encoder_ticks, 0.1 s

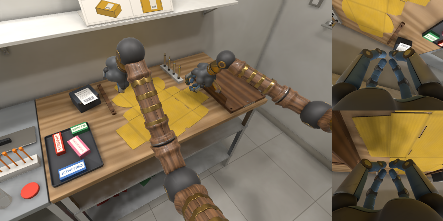R joints 36 55 -62 80 39 -72 -29, 939 -231 935, 56 13 -82, 40 82 41, 17, tips 0 -18 178, 18 0 179, 0 18 178, -18 0 179. L joints -13 48 10 91 -10 -97 -20, 931 174 1111, 65 0 -76, -72 32 -61, 17, tips 0 19 179, 18 0 178, 0 -18 178, -19 0 179. Torso joints 344. Base. Camera 263 338 1607, 60 -36 -72, -49 -87 3
2459,2674,1342,2960,2497,1226,1716,17,0,-18,178,18,0,179,0,18,178,-18,0,179,1903,2595,2165,3078,1937,946,1817,17,0,19,179,18,0,178,0,-18,178,-19,0,179,344,0,0,2048

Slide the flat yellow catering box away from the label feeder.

2459,2674,1342,2960,2497,1226,1716,18,0,-18,178,19,0,179,0,19,179,-19,0,179,1952,2597,2073,3058,2021,964,1842,17,0,19,179,18,0,178,0,-18,178,-19,0,178,344,0,0,2048
